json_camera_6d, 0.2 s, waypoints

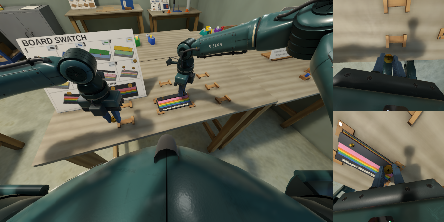R 78 -96 568, 0 62 79, 42 -71 56, 24. L -195 30 412, 0 63 78, 100 -2 1, 24. Base. Head 0 52. Camera 419, 0 -62 -78
{"right": {"position": [0.078, -0.096, 0.568], "rotation": [-0.908, -0.328, 0.261, 0.419, -0.713, 0.561], "gripper": 0.024}, "left": {"position": [-0.195, 0.030, 0.412], "rotation": [-0.020, -0.778, 0.628, 1.000, -0.017, 0.012], "gripper": 0.024}, "base": [0.000, 0.000, 0.000], "head": [0.002, 0.899]}

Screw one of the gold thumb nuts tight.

{"right": {"position": [0.078, -0.096, 0.567], "rotation": [-0.904, -0.336, 0.266, 0.429, -0.709, 0.560], "gripper": 0.034}, "left": {"position": [-0.194, 0.030, 0.412], "rotation": [-0.011, -0.779, 0.626, 1.000, -0.007, 0.010], "gripper": 0.015}, "base": [0.000, 0.000, 0.000], "head": [0.002, 0.899]}
